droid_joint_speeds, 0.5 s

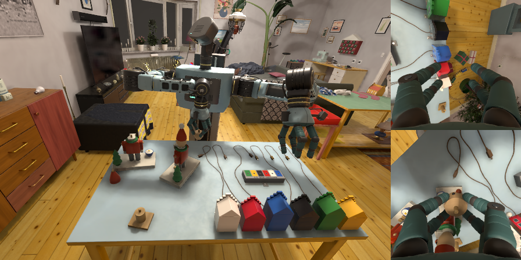R joints 100 13 -90 112 100 -88 27, 321 36 181, 0 0 -100, 30 95 0, 22, tips 19 -18 130, 19 19 130, -19 19 130, -19 -19 130. L joints 96 68 -73 99 -104 92 43, 552 384 301, 45 12 -88, 85 23 47, 52, tips 18 34 131, 19 -34 131, -19 -34 131, -19 34 131. Torso joints 632. Base. Camera 1047 161 607, -85 -17 -49, -22 97 5

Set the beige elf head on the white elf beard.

[0.03, 0.14, 0.05, 0.07, 0.05, -0.06, -0.14, 0.94, 0.000, 0.000, 0.000, 0.000, 0.000, 0.000, 0.002, 0.001, 0.001, 0.002, -0.001, 0.001, 0.00, 0.00, 0.00, 0.00, 0.00, 0.00, 0.00, 0.53, 0.000, 0.000, 0.000, 0.000, 0.000, 0.000, 0.000, 0.000, 0.000, 0.000, 0.000, 0.000, 0.000, 0.000, 0.000, 0.000]
